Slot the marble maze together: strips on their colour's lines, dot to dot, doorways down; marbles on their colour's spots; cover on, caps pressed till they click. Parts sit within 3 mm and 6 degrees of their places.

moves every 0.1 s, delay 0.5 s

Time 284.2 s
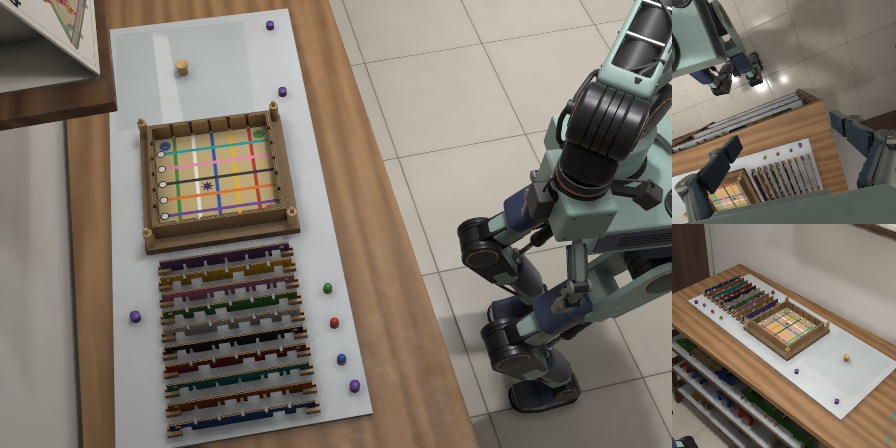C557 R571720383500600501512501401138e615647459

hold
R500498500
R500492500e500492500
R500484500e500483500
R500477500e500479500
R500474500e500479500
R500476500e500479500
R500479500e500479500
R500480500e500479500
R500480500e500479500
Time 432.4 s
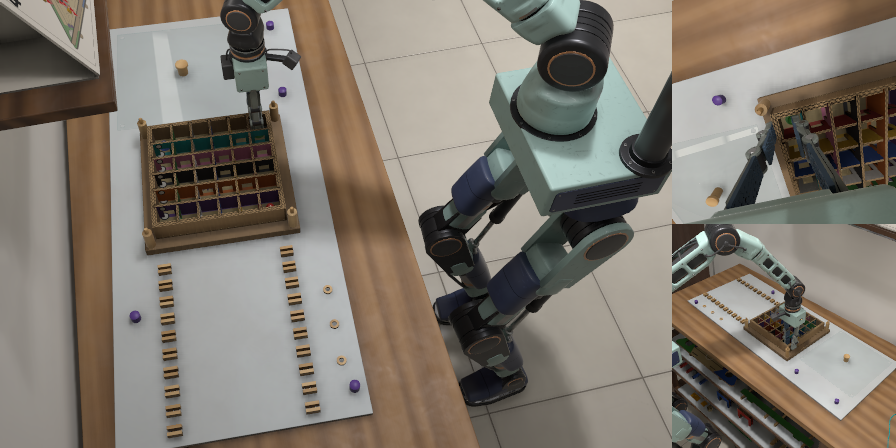C557 R461791509500600500517500402029e525661498

R503496489
R502499490
R501500495
hold
hold
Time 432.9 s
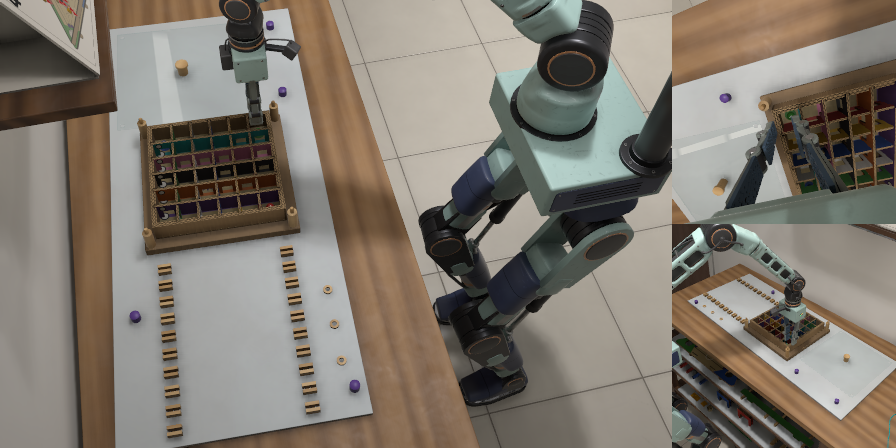C557 R462784508500600500517500402029e528657498

R497489504500501501524
R491479510499503502500
R480482524499506504500
R470493536499510506500
R465500542499512507500
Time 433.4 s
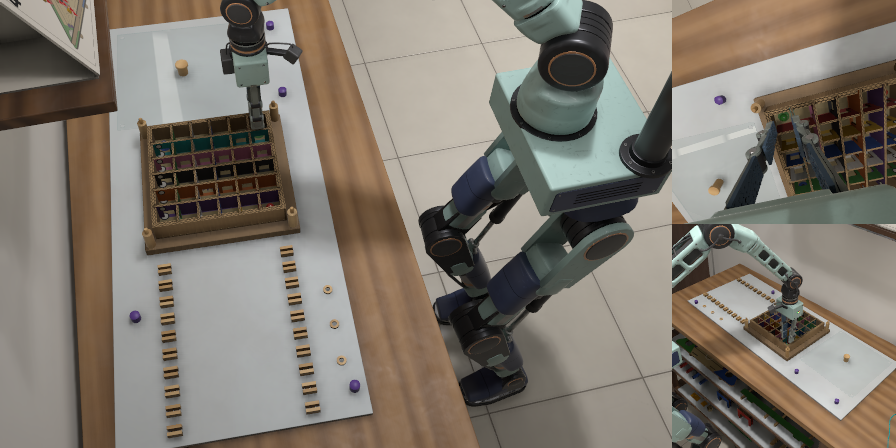C557 R462784505500600500517500402029e528655496

R464500542500512508500
R464500542501511508500
R463500543501512508500
R463500542501512509500
R463500543501512509500
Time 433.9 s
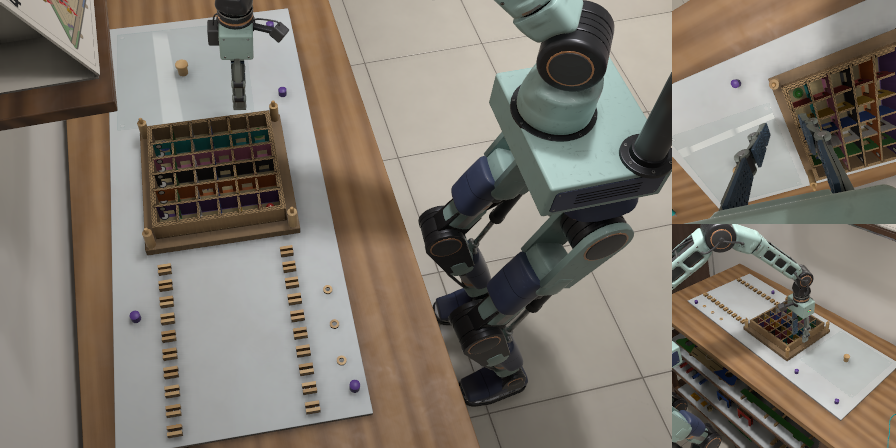C557 R450778520491600499503500400053e528659502

R465501540502511508500
R469505536502510507500
R477513526502507506500
R486521516501504504500
R493522507501502503500
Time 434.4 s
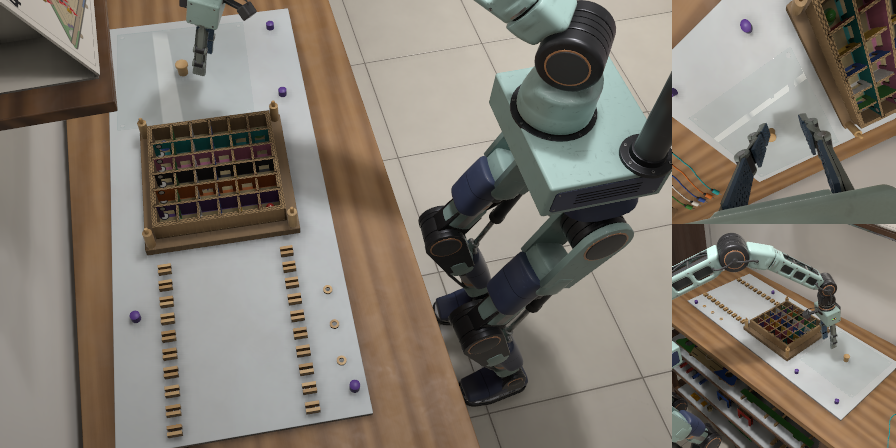C557 R432777541479598503483500401053e523670509

R498517502
R499509499
R500504499
R500502500
hold
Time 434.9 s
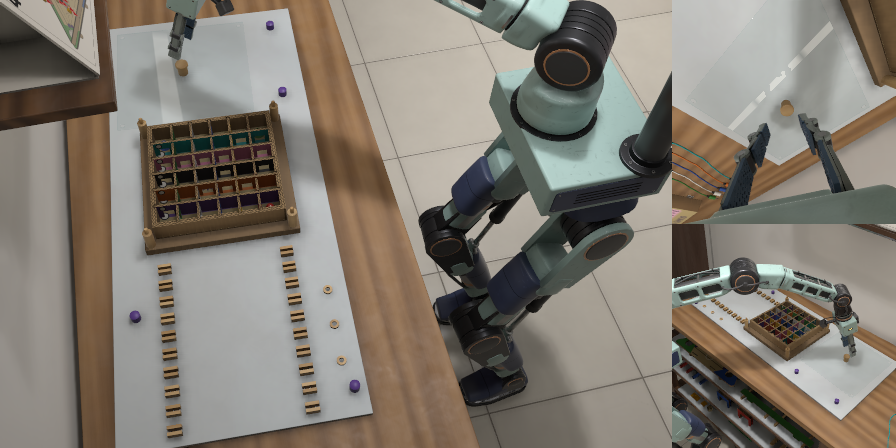C557 R420784555472595508470499405053e517689514

hold
hold
R499505495
R497510491
R497514492
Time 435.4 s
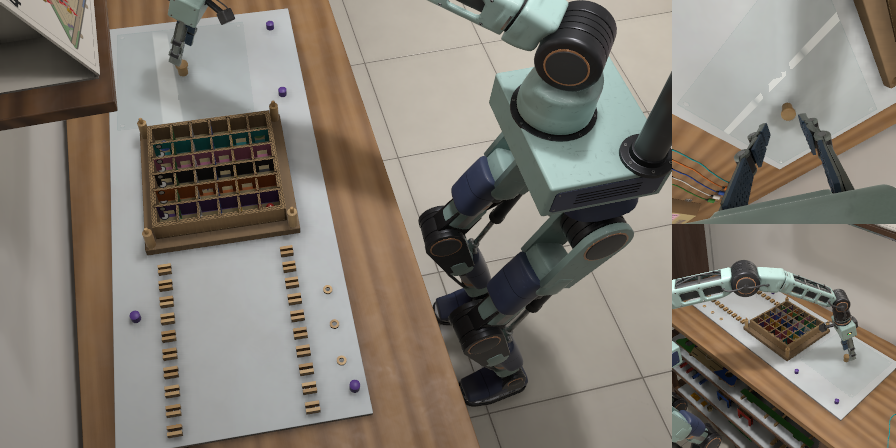C557 R420788555470595509470500405053e516692515

R499514497
R500514500500501500500
R500512500
R499507499
hold
R500500500
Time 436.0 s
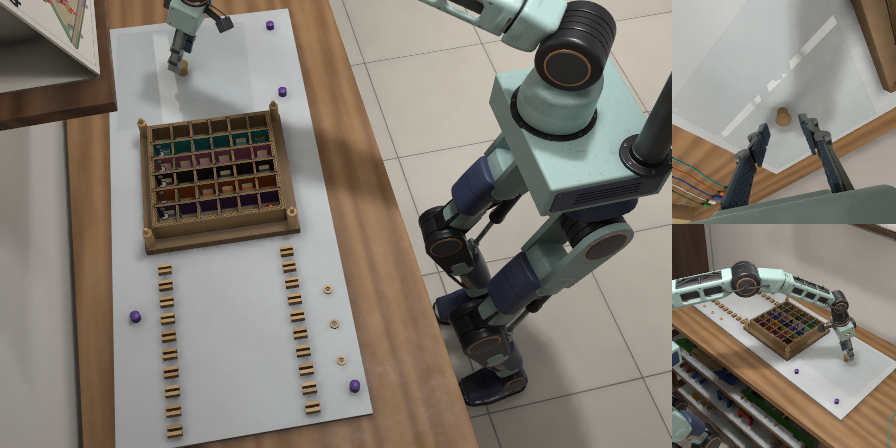C557 R419792553471595509470500405053e515694513

R501500500500500500460
R501500500500500500460
R500500500500500500460
R500500500500500500460
R500500500500500500470
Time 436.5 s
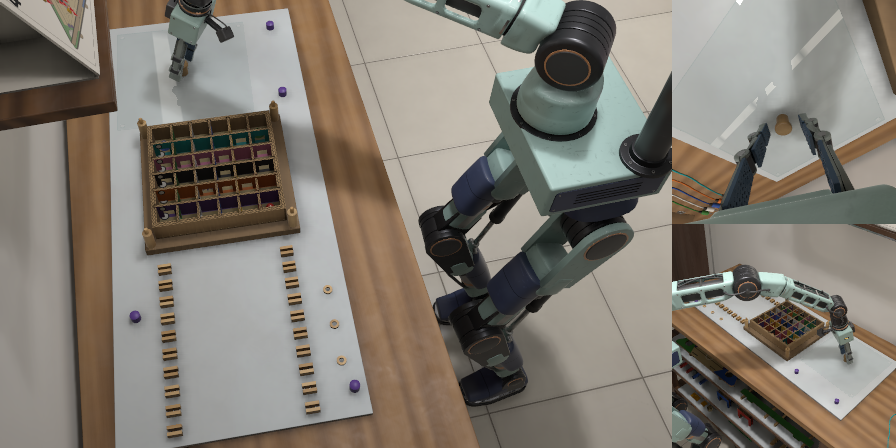C557 R419796552471595509469500405053e515697513

hold
R500498500
R500488500
R500475500
R500464500
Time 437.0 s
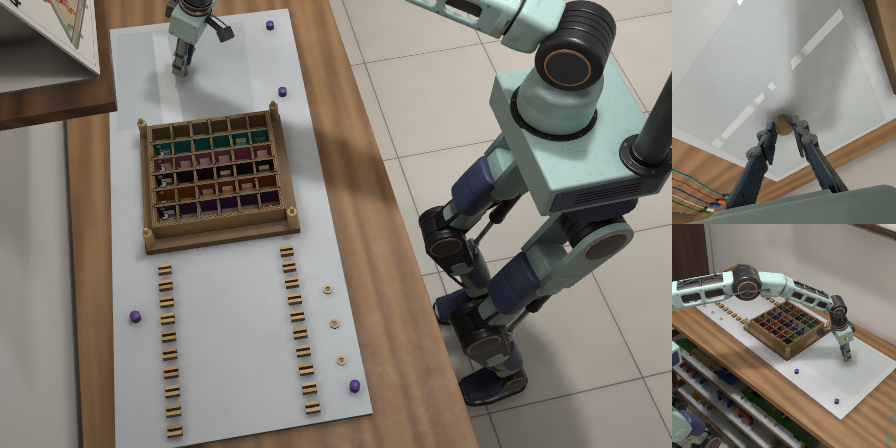C557 R419796552471595509469500405027e515696513

R500463500
R500463499
R501466496
R506476482
R512487466
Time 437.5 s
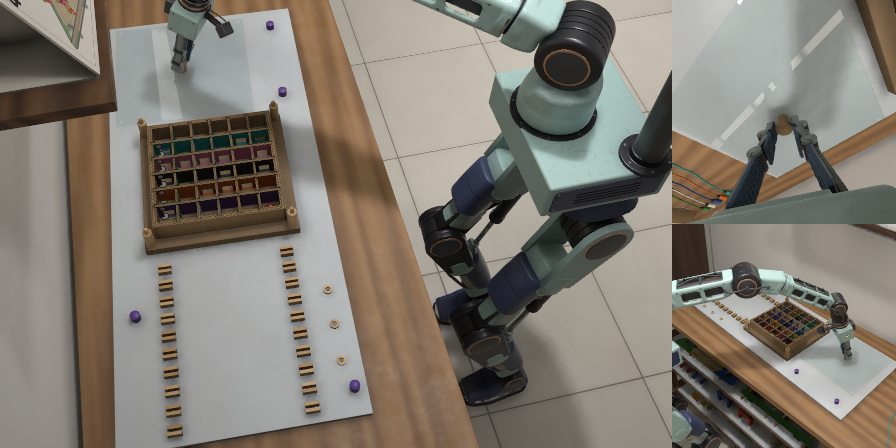C557 R419792552471595509469500405026e515693513

R515494454500499500500
R517497451500499499500
R517499451
R517499451
R517499450
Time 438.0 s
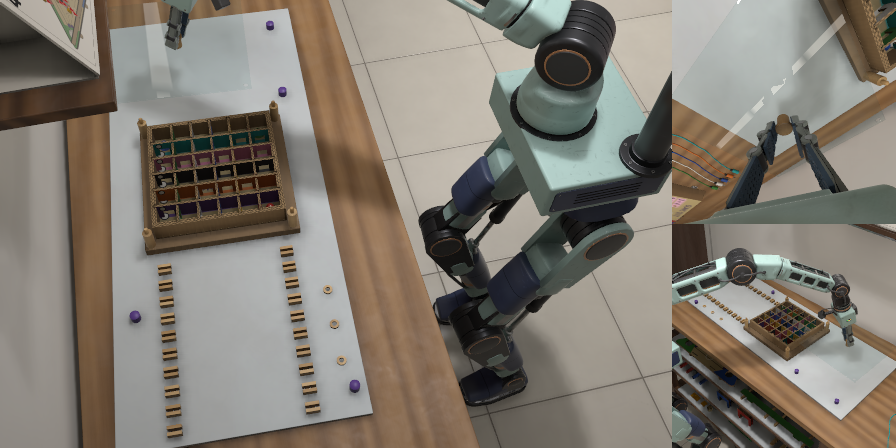C557 R420774549471595509469500405026e518680510

R517499450
R516499451500499499500
R516499451
R517499450
R517499451499499500500
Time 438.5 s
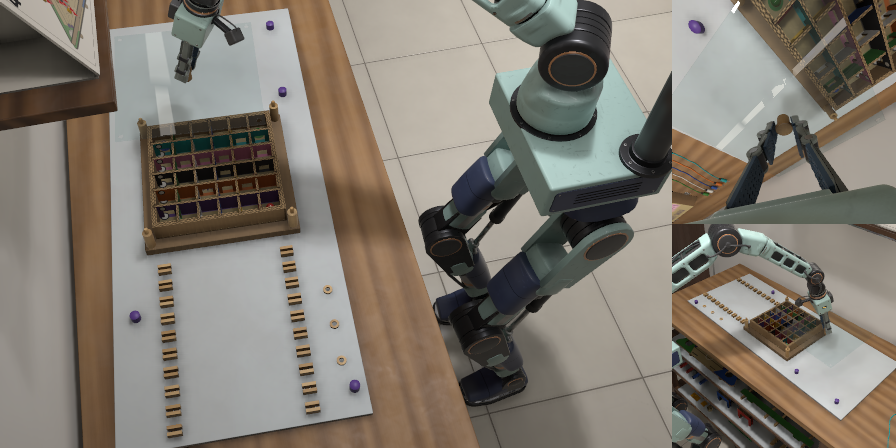C557 R430773520470595510470500405026e524660492

R516500454
R514501459
R509505473
R504509487
R502508496
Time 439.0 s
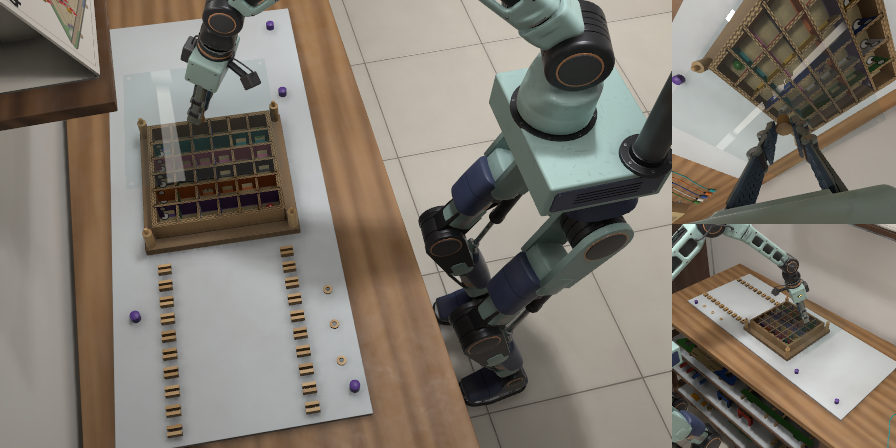C557 R438773496471595510471501404026e528653479

R501503498
hold
hold
hold
R500500501
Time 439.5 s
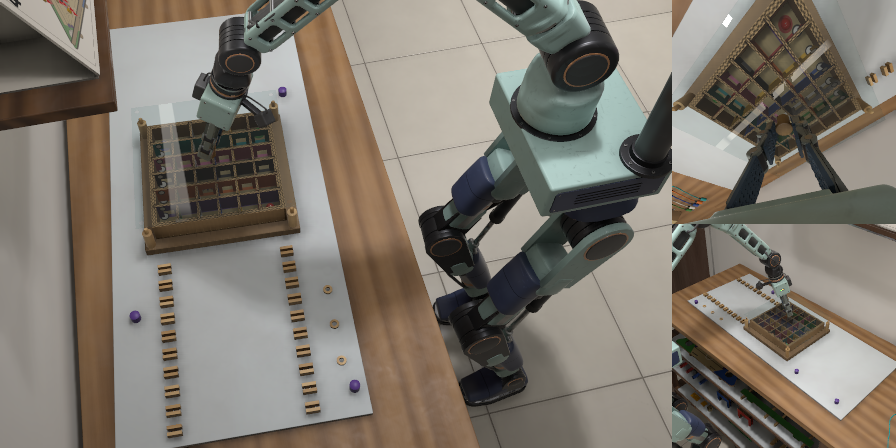C557 R444775478471595509471500404026e531651469

R501501501500500499500
R502502501
R501503500
R501504500
R500504500
R500504500
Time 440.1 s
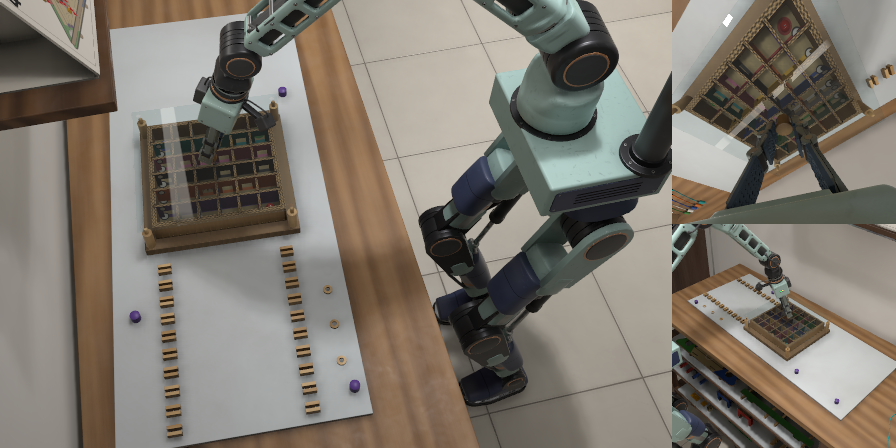C557 R444777478471595509472500404026e530651469

R500504500
R500504500
R501504500
R500504500
R500504500
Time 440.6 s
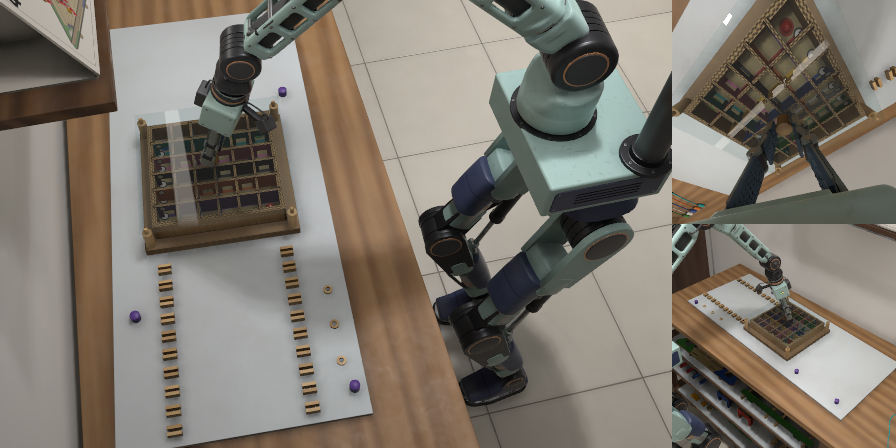C557 R444779478472595509472500404026e529652469

R501503500
R501503500
hold
R500499500500500500500
hold
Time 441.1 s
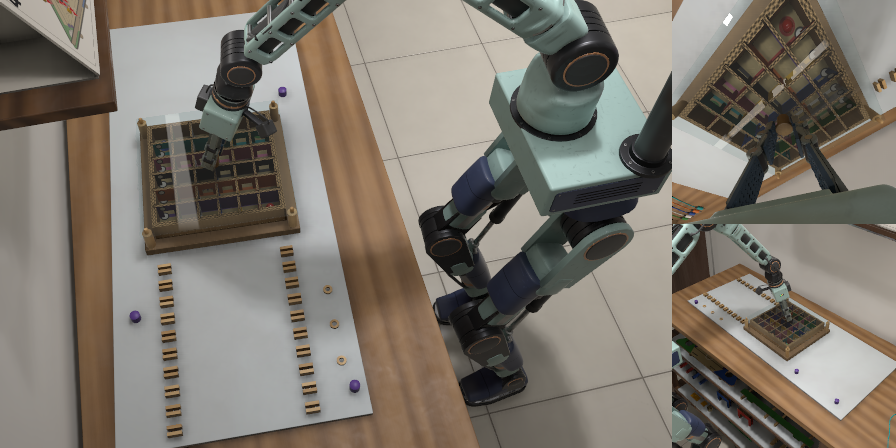C557 R444782478471595509472500404026e528654469

hold
hold
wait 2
R501500500500500500524
hold
hold
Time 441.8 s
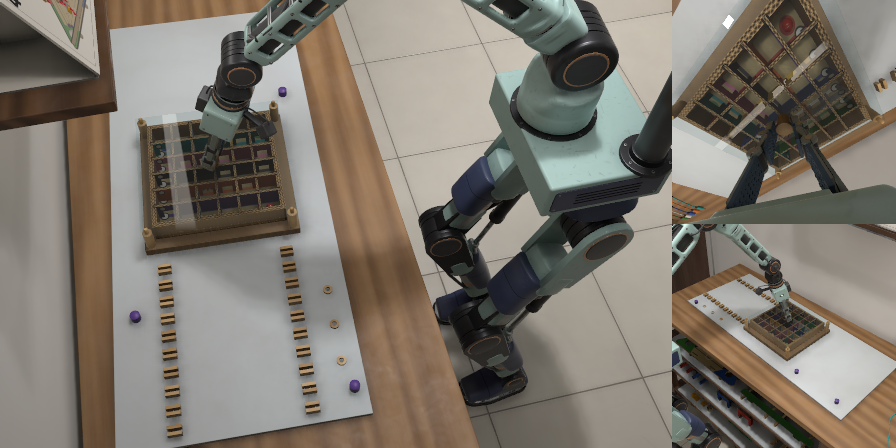C557 R444782478471595509471500404026e528654468

hold
hold
hold
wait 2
R500499500
R500488500
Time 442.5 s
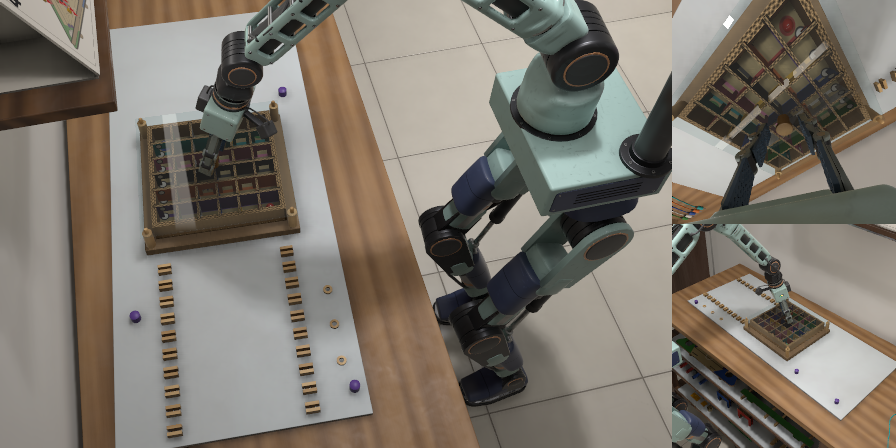C557 R444782478471595509471500404051e528654468

R500476503500500500484
R504477519500502500500
R507487539500505500500
R509495552501507501500
R510498556501508502500
R511499557500508501500
R511500558500508501500
R511500557501508501500
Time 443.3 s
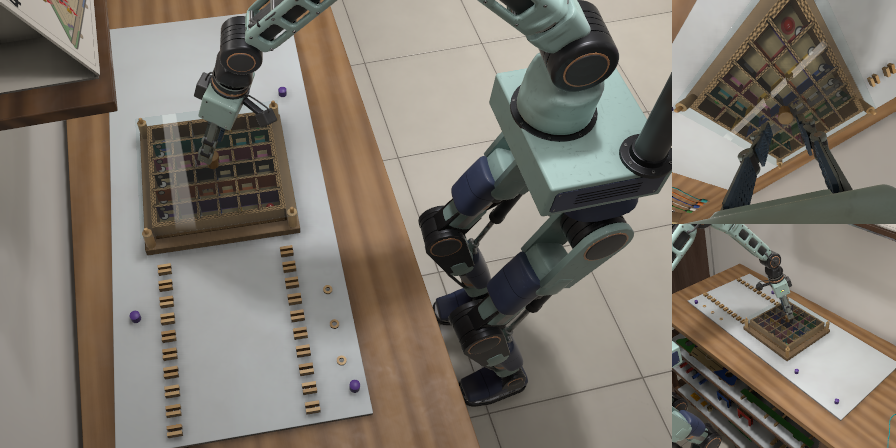C557 R445774481471595509470500404039e531650470

R511500557501508501500
R511500557501508501500
R511500557501508501500
R511500557501508501500
R510500557501508502500
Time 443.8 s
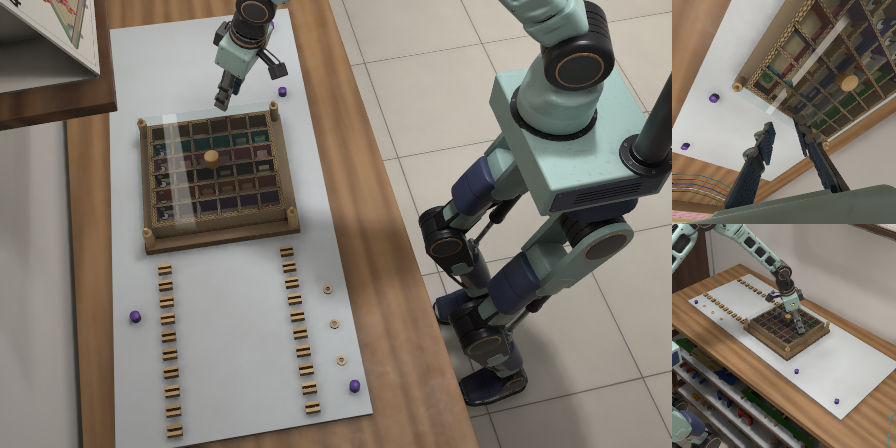C557 R451773511471595514457500410035e534647483

R510499557502508502500
R511499557502508501500
R511500557501508501500
R511500556501508501500
R511501554501507501500
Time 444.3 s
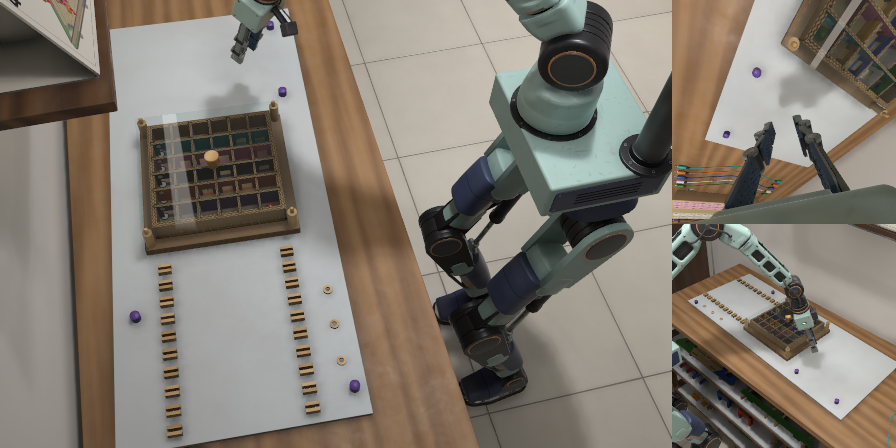C557 R457773542472594519444500417035e535649497

R509503549502507501500
R507512536502505501500
R504522521501503501500
R502529510
R500531504
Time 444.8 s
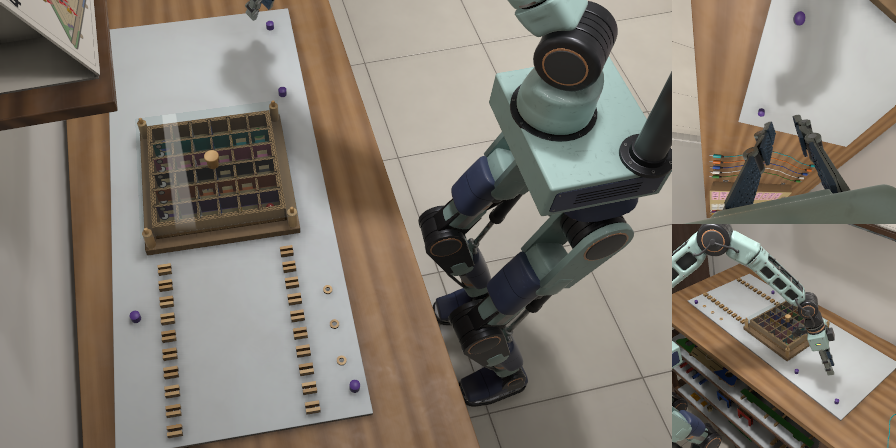C557 R463773574473593525432500427035e536654512

R500526500
R500519500
R500511500
R500505499
hold
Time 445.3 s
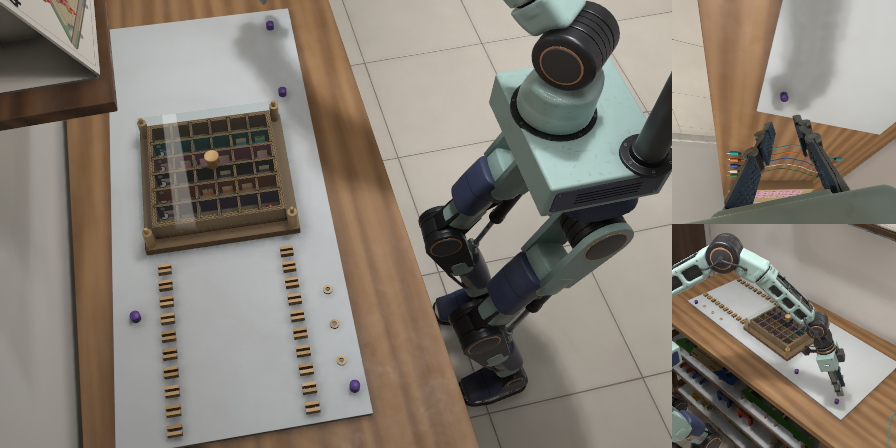C557 R466781591474592529426500432035e535663521

R500500500
hold
hold
R497507496
R495515493
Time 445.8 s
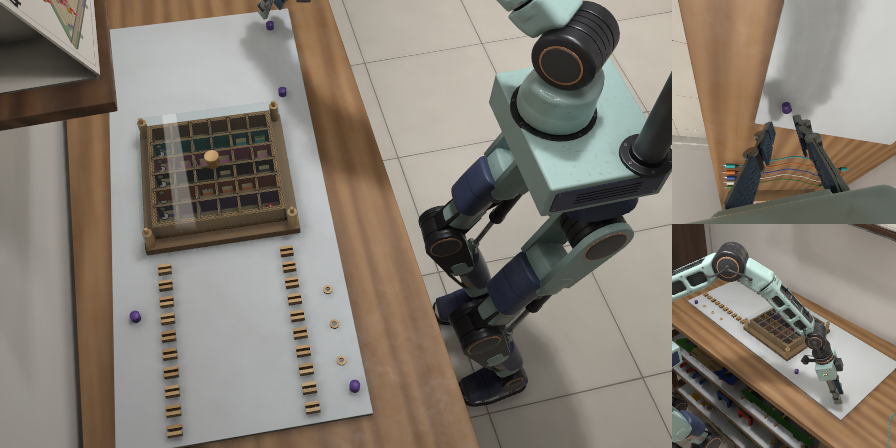C557 R466791591474592529426500432035e532668523

R496519494
R498517498500500500466
R499510500
R500503500
hold
hold
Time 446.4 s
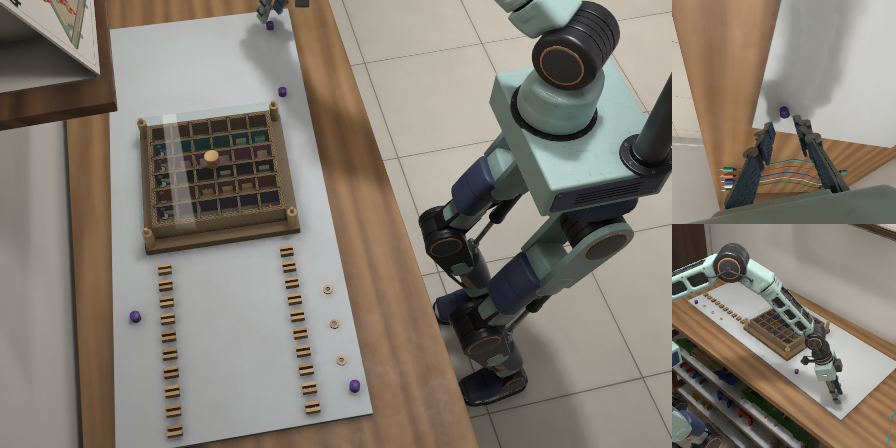C557 R465794589474592529426500432035e531670523

hold
hold
hold
hold
hold
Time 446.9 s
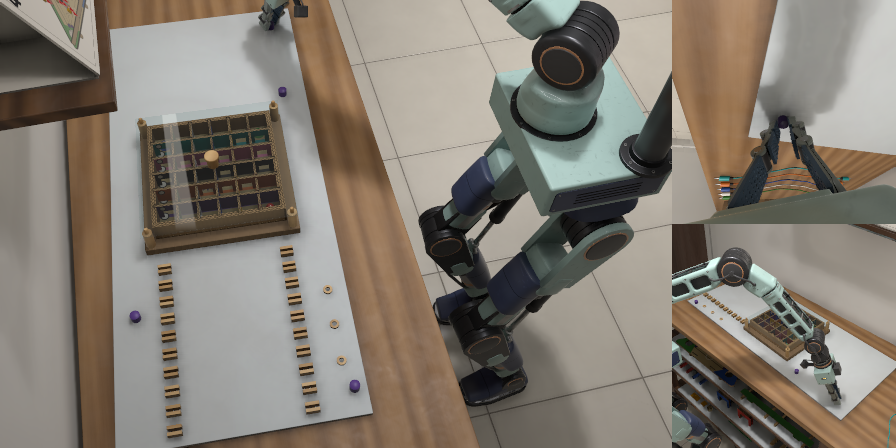C557 R465798589474592529426500432017e529673524

R500498500
R500486500
R500471500
R499455499
R497450495499499499500
R486464479499493499500
R473483463500487500500
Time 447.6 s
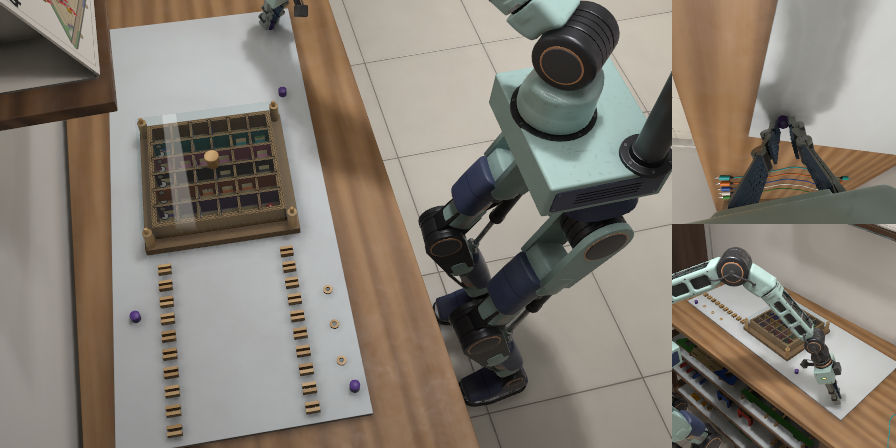C557 R465796589474592529426500432017e530672523

R466496453501484500500
R465500452500483500500
R465501452499482500500
R465501452499482500500
R466500452500483500500
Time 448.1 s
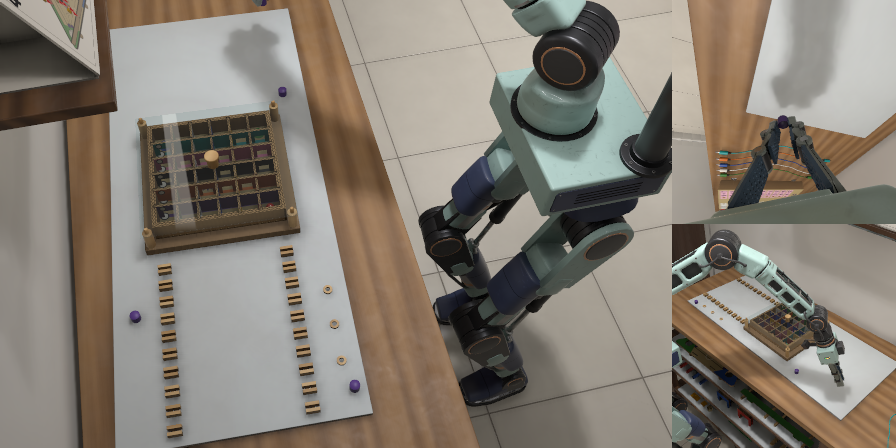C557 R460777583472592526431500427017e534661518

R466500452500483500500
R465500451500483501500
R465500451500483501500
R466500452500483500500
R466500452499482500500
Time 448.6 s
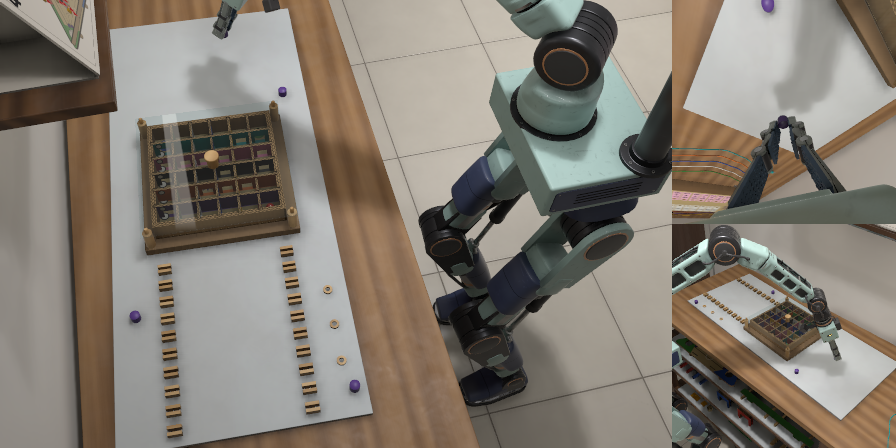C557 R441777556465592516458500409017e530661512

R466501452499482501500
R467500453500483501500
R469500456500485501500
R474501463500487500500
R483504476500491500500
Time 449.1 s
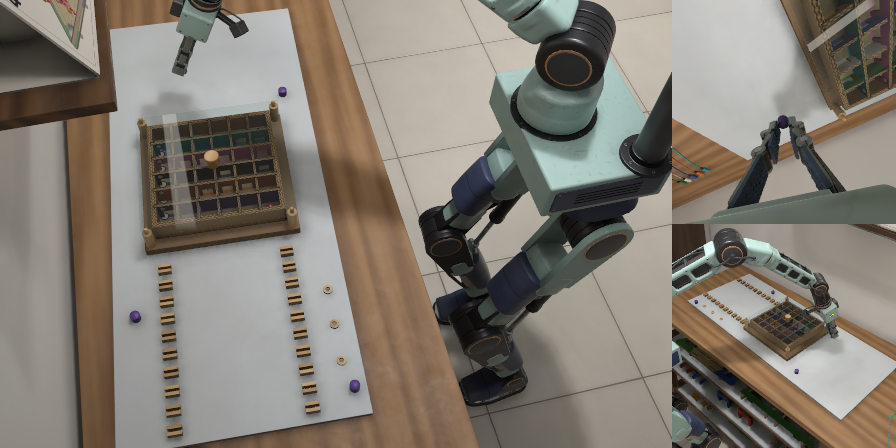C557 R422777530462592504490500400017e523667507

R490506486499495501500
R495504494
R498502498
hold
hold
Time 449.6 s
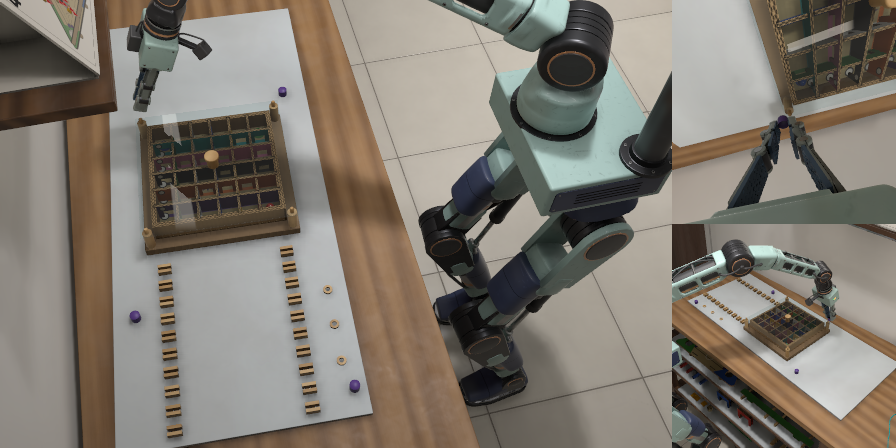C557 R406777507463593493519500402017e515681501

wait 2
R502501501
R503501501
R503501501
R502502501
R501503501
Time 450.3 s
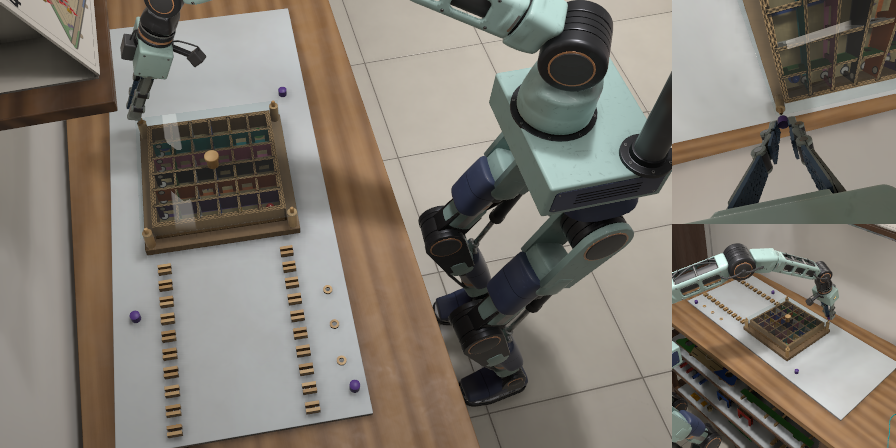C557 R404779505462592491521499402017e513685500

R501504500
R500505500
R500505500
R500505500
R500505500
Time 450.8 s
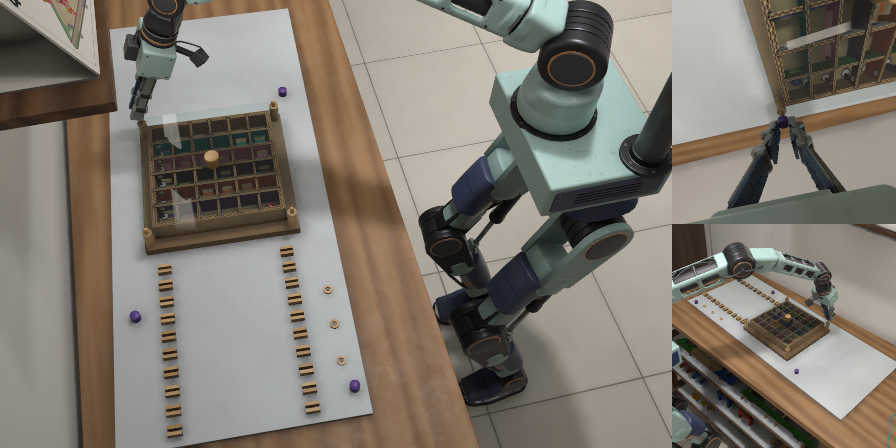C557 R405780505462592491521500402017e514684501

R500505500
R500505500
R500505500
R501506500
R501508500
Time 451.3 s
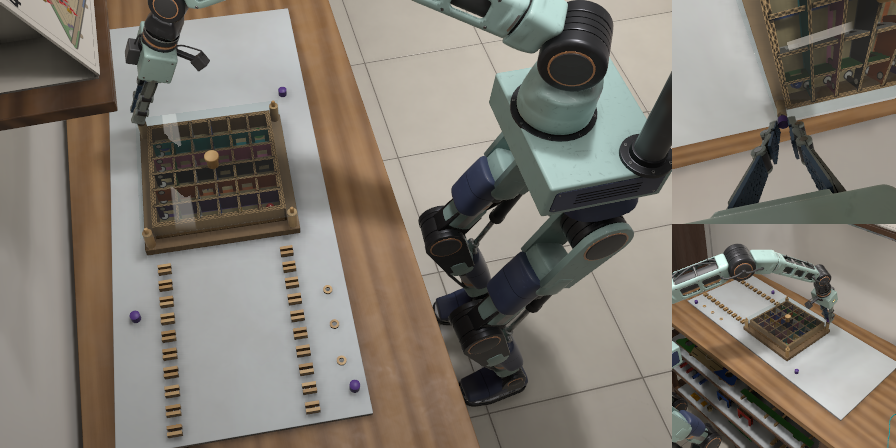C557 R405782505462592491521499402017e513685501

R501509500
hold
hold
R499501500500500500500
hold
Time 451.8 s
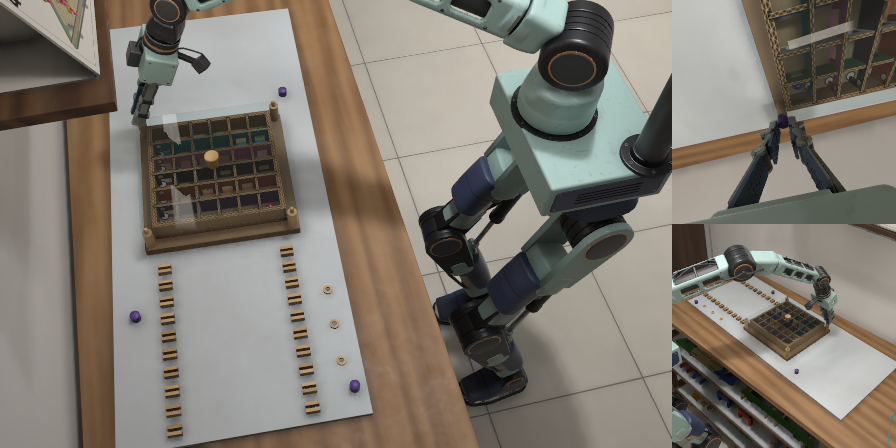C557 R405783505461592491521500402017e513686501

hold
hold
R500500500
hold
hold
hold
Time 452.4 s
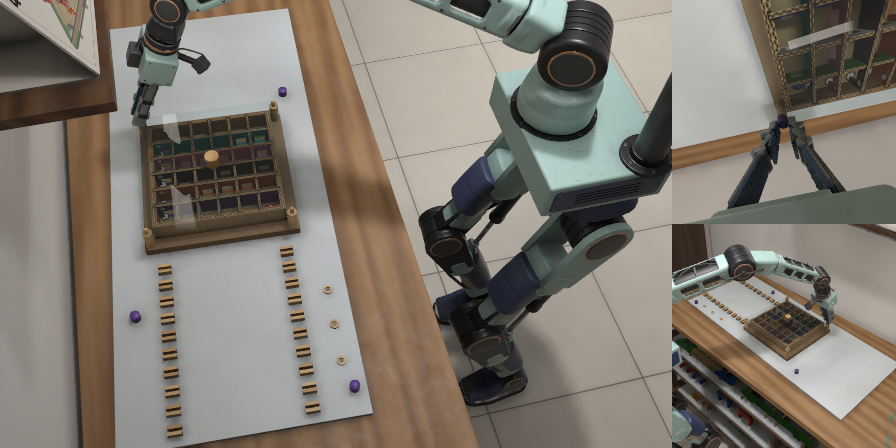C557 R405784505462592491521500402017e513686501

R500500500500500500513
hold
hold
hold
hold
hold
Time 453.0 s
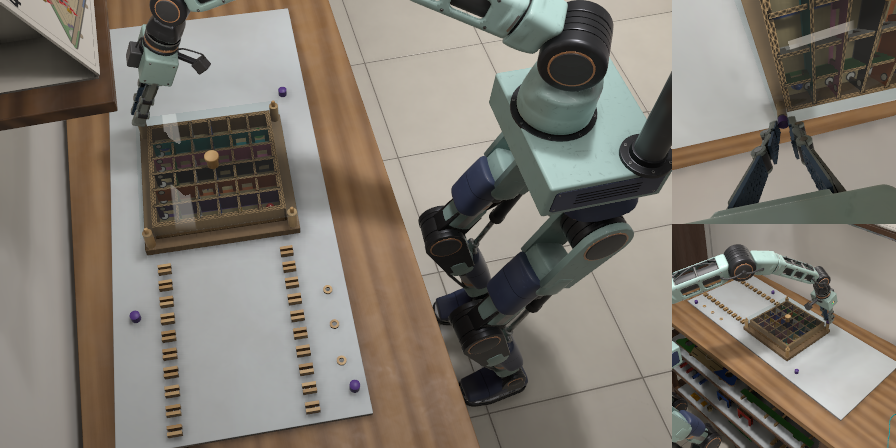C557 R405784505461592492521500402017e513685501

R500498500
R500489500500500499500
R504481503500501498504
R519479510501506497500
R535484518501511494500
R546490523501515492500
R552497526501517491500
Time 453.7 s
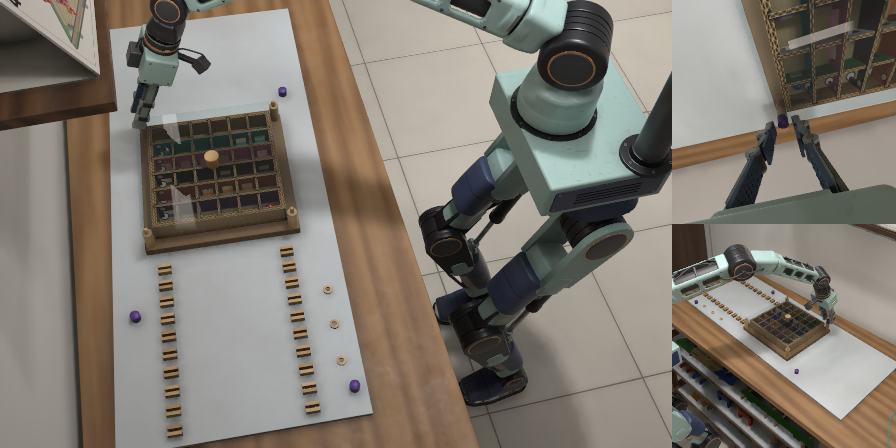C557 R405783505461592492521500402030e513685501

R555500527500517490500
R555500528499517490500
R554501529499518490500
R554500527498518490500
R554500526497518490500
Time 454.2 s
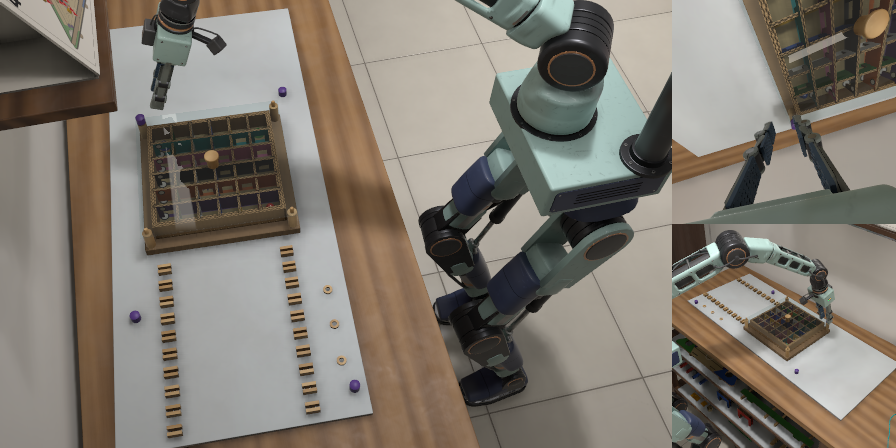C557 R418775512468595498507500400034e519670500

R553501527497517490500
R551503526497516490500
R544506522497515492500
R530515515498510494500
R518525509499506496500
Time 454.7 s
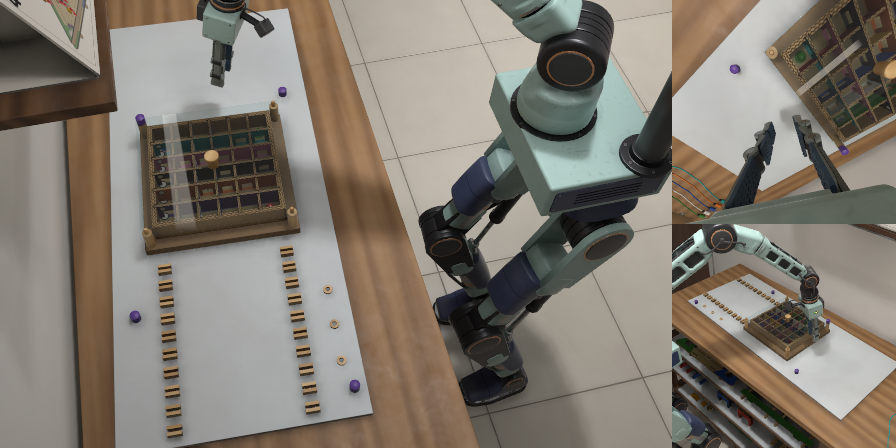C557 R448774526485599504474500404034e529656500

R507532503
R502532501
R500526500
R500518500
R500510500
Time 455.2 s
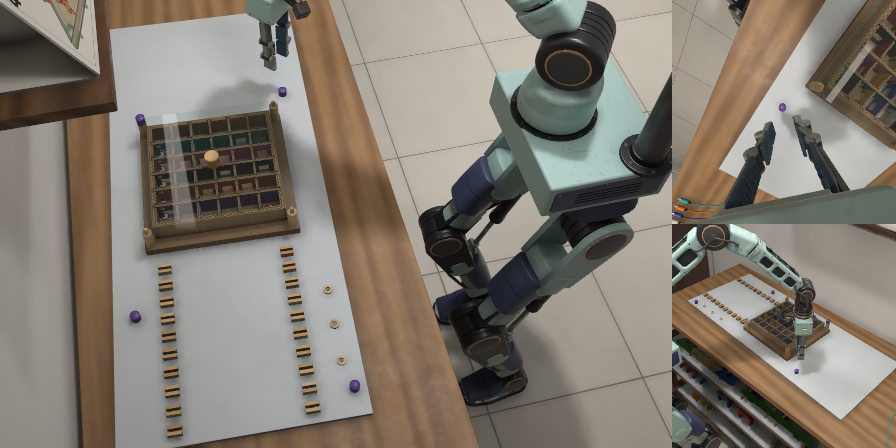C557 R473777539499600501448501414034e534653505

R500504500
hold
hold
R499501499
R497506496499500501500
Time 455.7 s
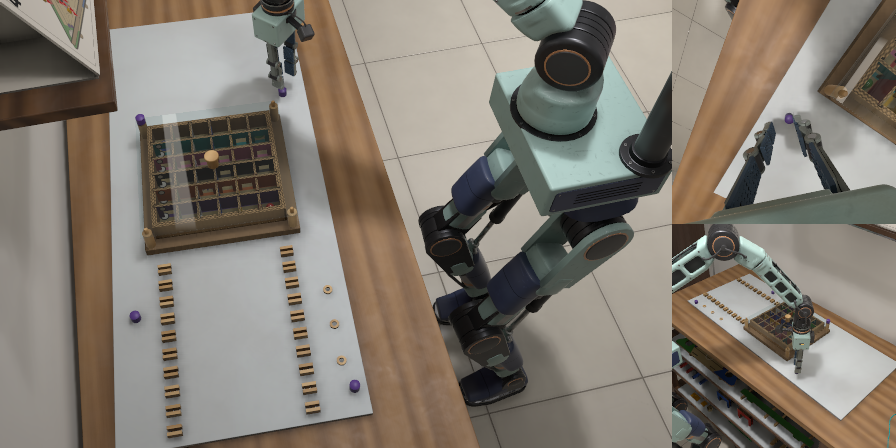C557 R475792539501600501447501416034e529660508

R496511493
R497514495
R498513498500500501500
R499509500
hold
hold
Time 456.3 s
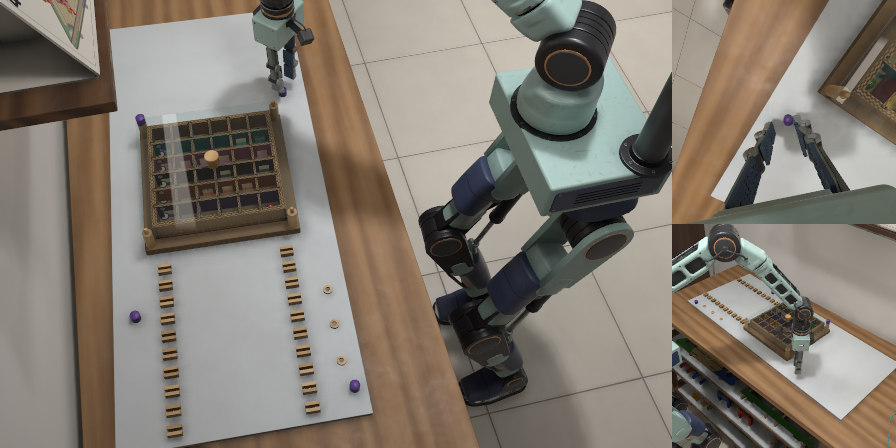C557 R474794539501600500447501415034e528661508

R501499500500500500466
hold
R500500500
hold
hold
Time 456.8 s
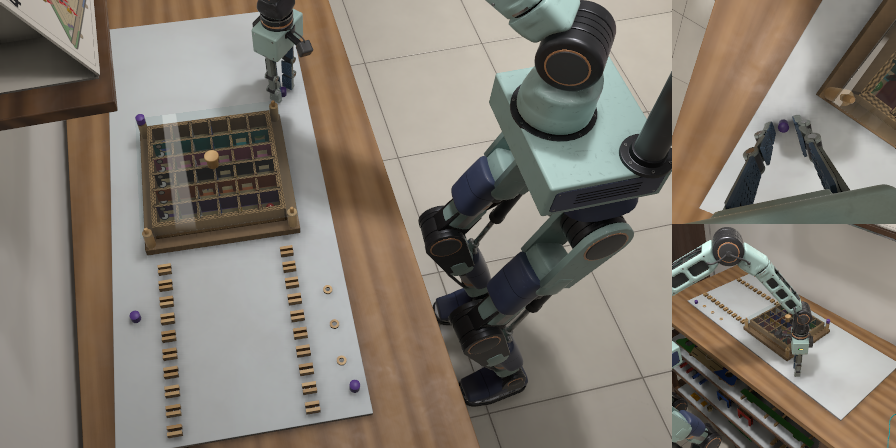C557 R473799537500600500447500415034e526665509

hold
R500498500
R500487500
R500473500
R501458500
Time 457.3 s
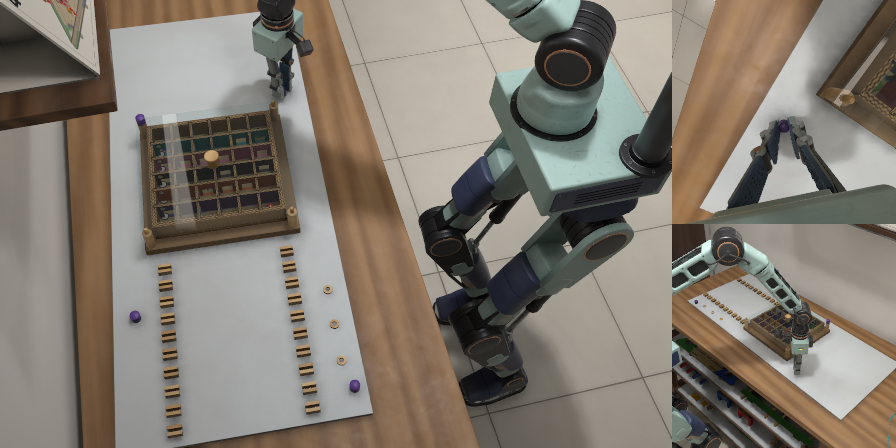C557 R473799537500600500447500416017e526664509

R500452497500499499500
R495462482500494499500
R490477466500488499500
R489490459500485500500
R490498462500486500500
